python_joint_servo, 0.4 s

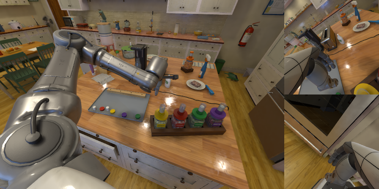R joints 0 16 -74 22 -130 43 3, -20 -318 472, 0 0 -100, -93 -37 0, 30, tips 15 28 134, 25 74 135, 6 74 135, -11 74 131. L joints 84 74 -91 132 52 -83 114, 601 280 1189, 1 -1 -100, -86 -51 -1, 31, tips 15 -27 134, 26 -74 136, 6 -74 135, -11 -43 71. Torso joints 893. Base. Head 35 40. Camera 123 50 1601, 63 44 -65, 57 -82 0
right.servo_j([-0.008, 0.288, -1.289, 0.380, -2.261, 0.759, 0.050])
right.gripper.move(0.030)
right.move_thumb(0.015, 0.028, 0.134)
right.move_index(0.025, 0.074, 0.135)
right.move_middle(0.006, 0.074, 0.135)
right.move_ring(-0.011, 0.074, 0.131)
left.servo_j([1.469, 1.289, -1.593, 2.303, 0.901, -1.455, 1.986])
left.gripper.move(0.031)
left.move_thumb(0.015, -0.027, 0.134)
left.move_index(0.026, -0.074, 0.136)
left.move_middle(0.006, -0.074, 0.135)
left.move_ring(-0.011, -0.043, 0.071)
torso.move(0.893)
base.move(0.000, 0.000, 0.000)
head.move(0.612, 0.699)

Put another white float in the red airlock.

right.servo_j([-0.007, 0.282, -1.284, 0.368, -2.258, 0.755, 0.041])
left.servo_j([1.363, 1.462, -1.635, 2.323, 0.907, -1.528, 2.211])
left.gripper.move(0.030)
left.move_thumb(0.014, -0.027, 0.134)
